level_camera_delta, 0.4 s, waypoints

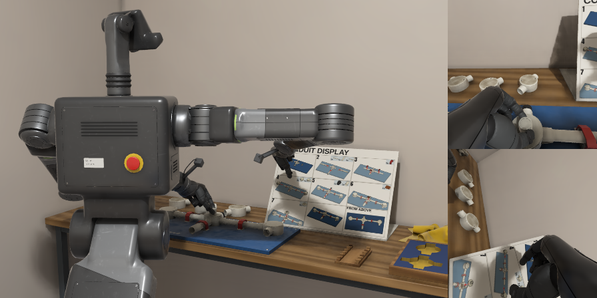R 202 336 1747, 32 82 47, -34 -36 87, 22, tips 15 21 124, 16 72 125, 7 44 74, -10 40 66, -21 39 59. L -47 477 1788, 56 83 -3, -14 6 -99, 9, tips 18 -30 125, 16 -63 125, 7 -45 63, -10 -43 56, -22 -42 51. Base. Camera 540, 0 15 99, 100 1 0

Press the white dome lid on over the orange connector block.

R500500500500500500501t500500500i500500500m499500499r500500500l500500500 L500503499500501500491t499481494i502517494m500500500r500500500l500500500 B500500500
